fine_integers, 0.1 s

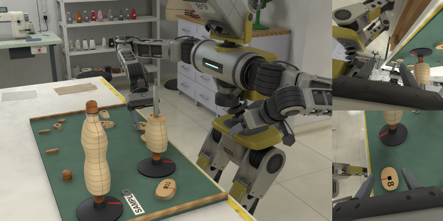R 340 -47 72, 6 61 -79, 100 -8 1, 71. L 200 282 159, 0 -74 -67, 100 0 0, 65. Base. Camera 874 1023 613, -46 -81 -38, -87 49 0
33956,-4737,7155,-19244,-17750,-6669,7083,20015,28163,15865,17265,17223,-7665,6478,0,0,0

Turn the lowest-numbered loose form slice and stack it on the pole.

33940,-4745,5249,-19207,-17783,-6632,7083,20022,28164,15869,17266,17226,-7662,6478,0,1,1
